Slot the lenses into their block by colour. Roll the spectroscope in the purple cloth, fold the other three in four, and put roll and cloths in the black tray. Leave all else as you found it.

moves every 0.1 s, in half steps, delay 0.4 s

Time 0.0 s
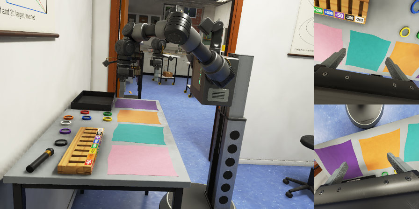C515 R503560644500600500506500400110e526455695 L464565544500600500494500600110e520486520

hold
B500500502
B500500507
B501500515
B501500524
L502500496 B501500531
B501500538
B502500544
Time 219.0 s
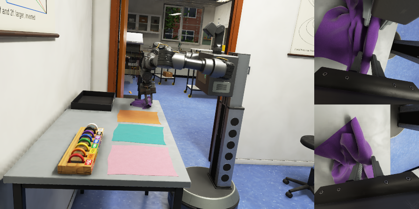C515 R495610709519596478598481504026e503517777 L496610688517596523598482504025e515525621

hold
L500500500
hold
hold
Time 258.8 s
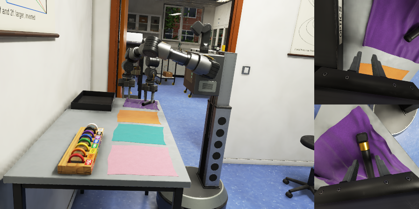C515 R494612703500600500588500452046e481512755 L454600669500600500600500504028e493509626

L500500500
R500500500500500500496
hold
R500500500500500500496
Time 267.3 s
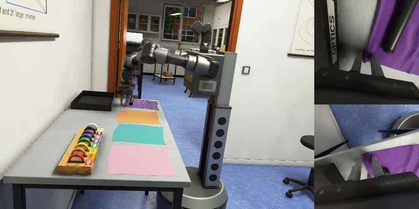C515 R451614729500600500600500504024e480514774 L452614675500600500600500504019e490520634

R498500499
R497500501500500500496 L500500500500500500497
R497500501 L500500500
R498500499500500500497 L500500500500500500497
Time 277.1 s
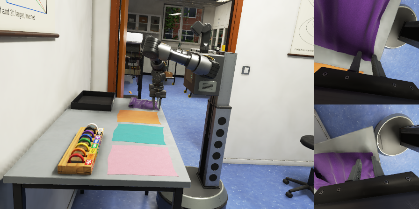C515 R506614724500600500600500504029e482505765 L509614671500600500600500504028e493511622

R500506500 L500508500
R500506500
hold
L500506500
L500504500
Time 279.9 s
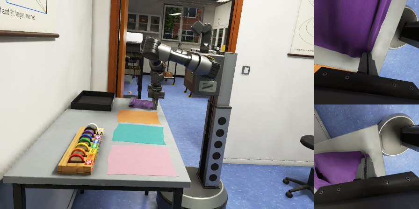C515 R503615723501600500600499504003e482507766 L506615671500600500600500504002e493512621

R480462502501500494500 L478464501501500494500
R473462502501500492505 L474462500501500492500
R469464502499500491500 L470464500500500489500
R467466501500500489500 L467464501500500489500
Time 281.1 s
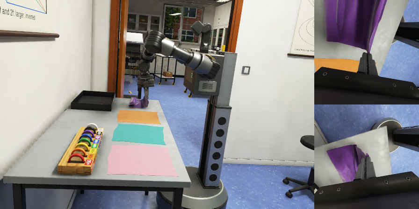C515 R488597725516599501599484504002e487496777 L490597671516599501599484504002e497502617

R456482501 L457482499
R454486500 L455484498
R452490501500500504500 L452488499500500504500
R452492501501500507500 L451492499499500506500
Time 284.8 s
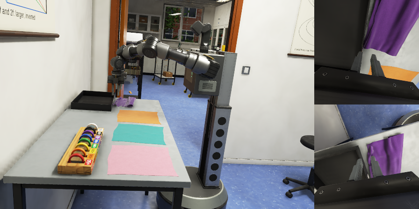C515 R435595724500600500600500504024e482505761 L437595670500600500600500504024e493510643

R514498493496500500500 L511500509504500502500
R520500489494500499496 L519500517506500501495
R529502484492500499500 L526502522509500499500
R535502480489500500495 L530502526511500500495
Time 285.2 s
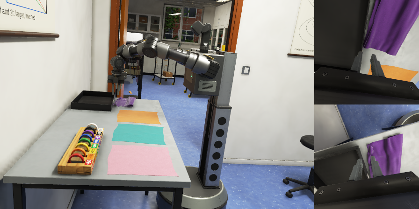C515 R435595724500600500600500504024e483505761 L437595670500600500600500504024e493510642

R540502478489500500496 L537502531511500500497
R540504478489500500494 L538502533511500500494
R542506479487500499500 L538506533513500501500
R540510478487500499500 L537510531513500501497
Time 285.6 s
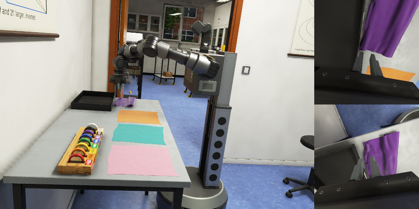C515 R439595722500600496600500504020e483504765 L441595673500600504600500505019e493509638

R538514477490500498500 L534512532511500500500
R537518479492500499496 L532516531509500499500
R535520480492500499500 L533520529509500499500
R531522483492500499500 L530522526509500499500
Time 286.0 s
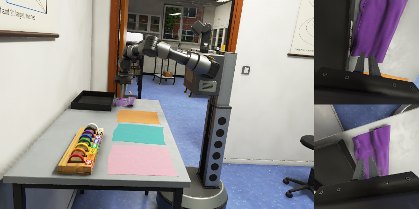C515 R447596717500599487600500504012e483505773 L449596680499599512600500505013e493509630

R525524487494500499500 L524524519
R515522491496500500500 L516524513504500500503
R508520497 L509520508502500501503
R504514500 L503516503500500500503
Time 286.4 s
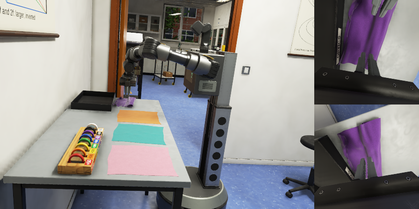C515 R455600712501598481600500504007e482509777 L456600687499598519600500505009e492513625

R503506499 L500506500500500500496
hold
hold
hold
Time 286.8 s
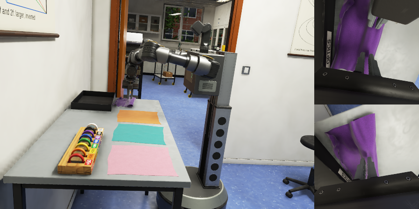C515 R459605710501597477600500504007e481513779 L460605690499597522600500505012e492517624

L500500500
hold
hold
R500504500 L502504501
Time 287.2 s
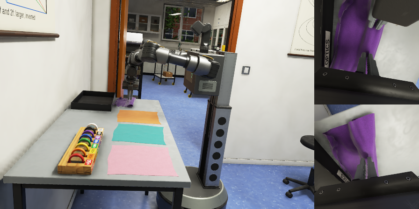C515 R459605710501597477600500504007e481513779 L460605690499597522600500505006e491517624

R500512500 L502514501
R500516500 L500516500
R500510500 L498512499
R500504500 L500506500
R500502500500500500497 L502504501
R502502501
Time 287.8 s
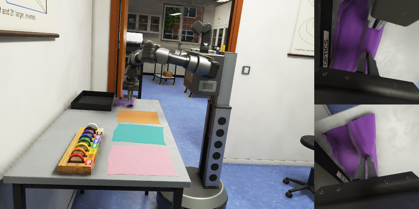C515 R459607710501597477600500504007e481514779 L460607690499597522600500505006e491518624

R500504500 L500504500
R502504501 L503504499
R508504501500500500508 L509504499
R513502501 L513504501
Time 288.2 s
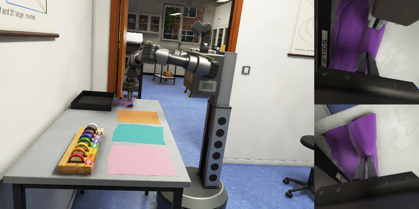C515 R459608710501597477600500504007e481515778 L460608690499597522600500505006e491520624

R515502500 L514504502
R515504500 L515504500
R513504501 L513504499
R514502502 L513504499
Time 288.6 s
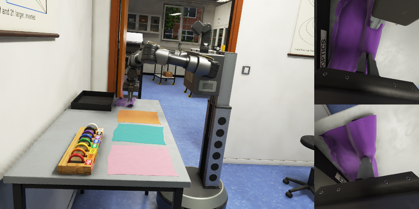C515 R460608710501597477600500504000e481516779 L461608690499597523600500505006e491520624

R514502502 L513504499
R513502501 L513504499
R513502501 L513504499
R513502501 L515504500
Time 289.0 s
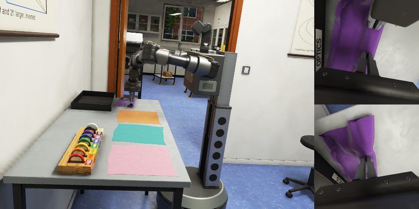C515 R463608710501597477600500504006e481516780 L464608690498597523600501505006e491520623

R514502502 L515504500
R514502502 L513504499
R513502501 L513502499
R513502501 L514502502
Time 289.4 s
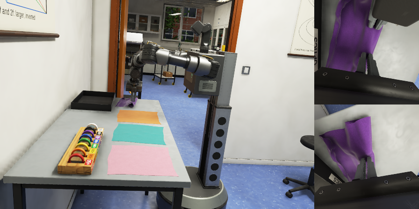C515 R466608711501597477600500504006e481516780 L467608690498597523600501505006e491520622

R514502502 L513504501
R514502502 L513502499
R515502500 L513500499
R511502500 L511500500
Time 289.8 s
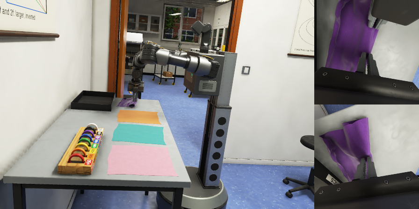C515 R469608711501597477600500504006e481516781 L470609690498597522600500505006e492520621

R504500500
hold
hold
R500492500 L500492500
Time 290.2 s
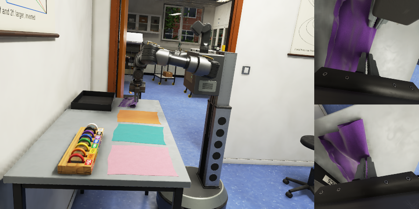C515 R471609711501597477600500504006e481516782 L472609690499597522600500505006e492520620

R498486499 L497484501
R494482499 L492480499
R491484501 L487482499
R485490500 L481490498501502498500
R479496498 L477498499
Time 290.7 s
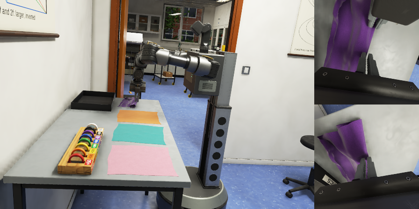C515 R472608711501597477600500504006e481516782 L473608690499597522600500505006e492520620

R479502498 L477504499500500500500
R486506498 L481506498
R492504499
hold
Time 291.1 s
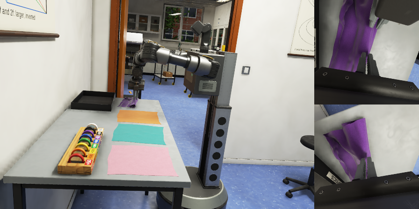C515 R469605711501597477600500504006e482514782 L469605690500597523600500504006e492518620

hold
L500500500
R500502500
R500508500 L500508500
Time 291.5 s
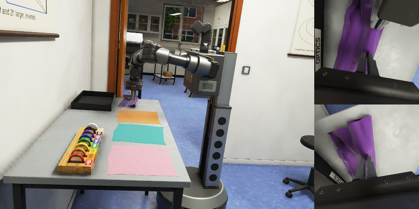C515 R466606711501597477600500504006e481514781 L466606690499597523600500504006e492518621

R500514500 L500516500
R500512500 L500514500
R500506500 L500506500
R502502501 L500502500
R502502501 L502502501
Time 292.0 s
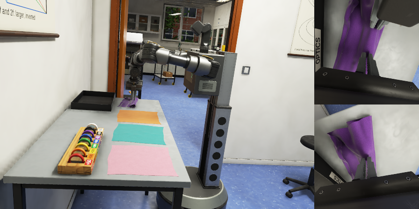C515 R466606711501597477600500504006e481515781 L466606690499597523600500504006e492519621

R506502501 L506504501
R510504502 L511506500
R513504501 L513506501
R513504501 L515504500
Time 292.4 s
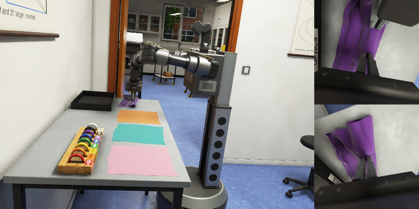C515 R466608711501597477600500504006e481516781 L466608690499597523600500504006e491520621

R513502501 L515504500
R514502502 L513504499
R515504500 L513504501
R513502499 L514504502
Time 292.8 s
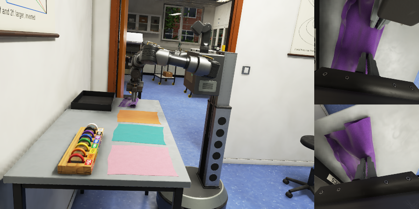C515 R468608711501597477600500504006e481516782 L468608690499597523600500504006e491521621

R513502501 L515504500
R513502501 L515502500
R513502501 L515502500
R513500499 L513502501
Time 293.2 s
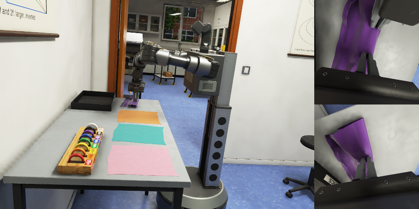C515 R471608711501597477600500504006e481516782 L470609690499597523600500504006e492521620

R515500500 L513502501
R514502502 L514502502
R513504501 L513502499
R513504501 L513504499
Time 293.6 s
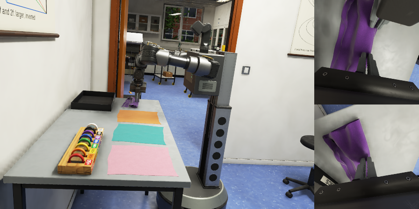C515 R473609711501597477600500504006e481517783 L473609690499597523600500504006e492521619

R513502501 L513504501
R513502501 L513504501
hold
hold
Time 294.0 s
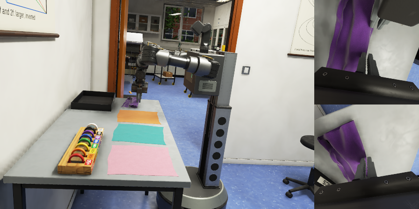C515 R476609711501597477600500504006e481517783 L476609690499597523600500504006e492521619

hold
R501492498 L501490498
R501482494 L501480498
R494478493 L497476497
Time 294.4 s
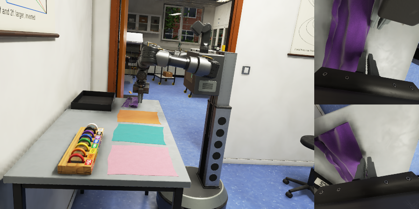C515 R479610711501597477600500504006e481518783 L479610691499597523600500504006e492522618

R487478495 L490478498
R478484495 L477482497
R471490496 L470488498
R466498499 L468496499
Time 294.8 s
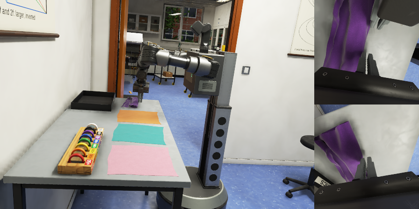C515 R479608711501597477600500504006e481516783 L478608690499597523600500504006e492521618

R466502499 L468502499
R472504499 L472504499
R477504499 L478504500
R487502499 L489504500
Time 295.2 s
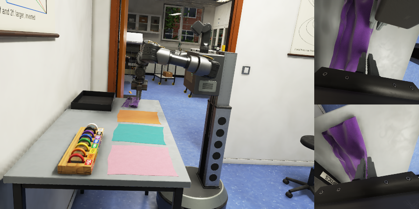C515 R474604710501597477600500504006e481514782 L474604690499597523600500504006e492518618

L496502498
hold
hold
R500502500
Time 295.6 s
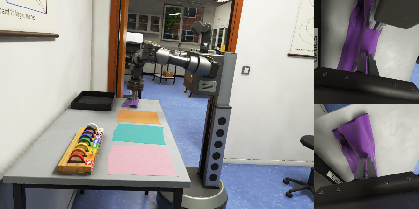C515 R468605710501597477600500504006e481515781 L468605690499597523600500504006e492519620

R500510500 L500508500
R500516500 L500516500
R500514500 L500516500
R500508500 L500508500
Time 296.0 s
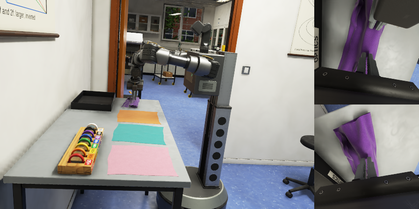C515 R467605710501597477600500504006e481515781 L468605689499597523600500504006e492519620

R500504500 L502504501
R502504501 L502504501
L500506500
R500504500
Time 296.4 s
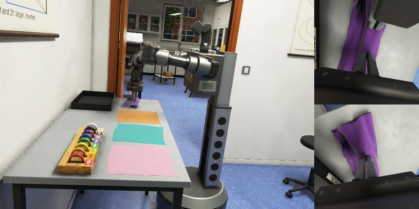C515 R467608710501597477600500504006e481517781 L468608689499597523600500504006e492521620

L500506500
hold
hold
R502504501 L502506501
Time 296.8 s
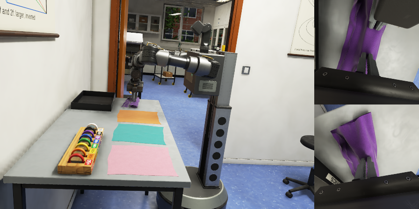C515 R467608709501597477600500504006e481518781 L468608689499597523600500504006e491522620

R506504501 L506504501
R508504501 L509504499
R510504502 L511504500
R511504500 L511504500
R511502500 L511504500
R511504500 L511504500
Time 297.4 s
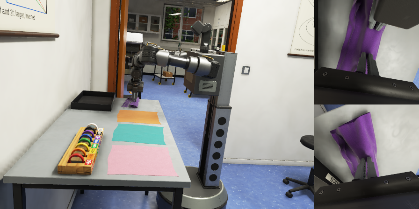C515 R468608709500597477600500504006e481518781 L468608690499597523600500504007e491522620

R511504500 L511504500
R511502500 L511504500
R510504502 L511504500
R510504502 L511504500
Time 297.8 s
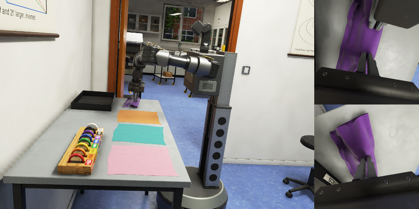C515 R470608710500597477600500504006e481518781 L470609690499597523600500504006e492522619

R511502500 L511504500
R511502500 L511504500
R509502499 L508502501
R507502499 L506502501
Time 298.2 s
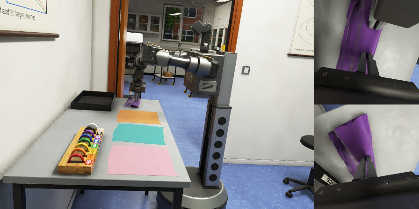C515 R472608710500597477600501504006e481518782 L473609690499597523600500504006e492522619

R504500500 L504500500
hold
hold
hold
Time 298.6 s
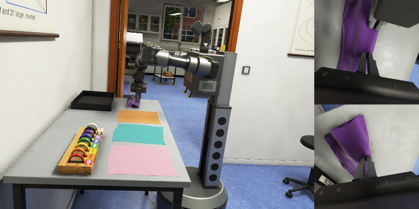C515 R474609710501597477600500504006e481518782 L474609690499597523600500504006e492522618

hold
R500502500 L500502500
L500504500
R500502500
R500502500 L500502500
L500502500
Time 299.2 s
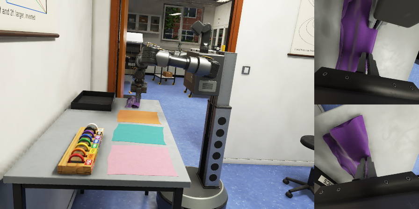C515 R474609710501597477600500504006e481518782 L475609690499597523600500504006e492522618

R500502500 L500504500
R501502498
R501502498 L502502501
R500502500 L502502501
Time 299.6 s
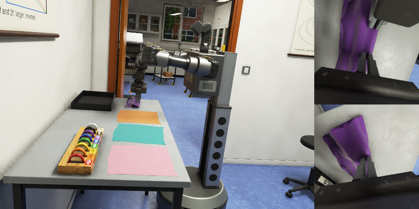C515 R474609710501597477600500504006e481519782 L475610690499597523600500504006e492523618

L500504500
R502502501
R500504500 L500502500
R500502500 L500502500
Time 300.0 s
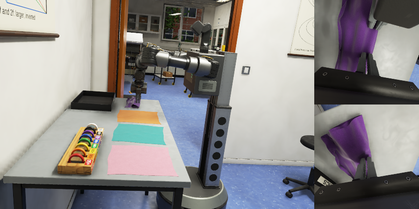C515 R474610710501597477600500504006e481519782 L475611690499597523600500504006e492523618

R500496500 L500498500
R500488500 L500490500
R496482500 L497482501
R487480499 L491478501
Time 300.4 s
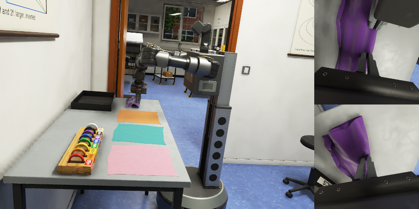C515 R474610710501597477600500504006e480519782 L475611690499597523600500504006e491524618

R479482498 L483480499
R472488499 L475486498
R470494500 L468492497
R468500499 L468498499
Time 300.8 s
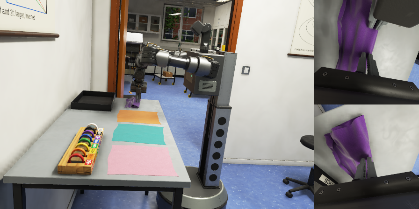C515 R474608710501597477600500504006e481518782 L474609690499597523600500504006e492523618

R468504497 L468502499
R468506497 L468506499
R470510498 L470510498
R474514500 L475514498
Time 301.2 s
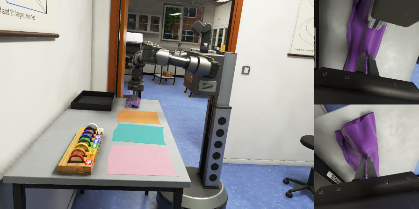C515 R468605710501597477600500504006e481516782 L469606689499597523600500504006e492520619

R481518498 L483520499
R492524499 L494526499
R498528499e498510490 L498528499
R500526500e498512490 L500526500
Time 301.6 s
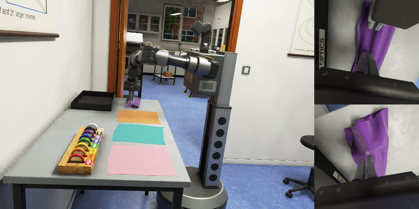C515 R461607709501597477600500504006e480518779 L462607689499597523600500504006e491522622

R500518500 L500518500
R502508501500500500500
hold
R500500500
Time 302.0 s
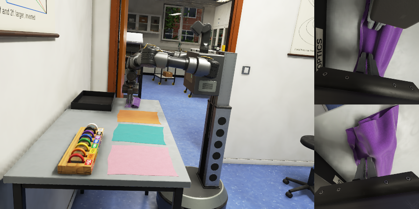C515 R459613709501597478600500504006e480521778 L460613689500597523600500504006e491525623

hold
hold
hold
R500502500 L500502500
L500506500
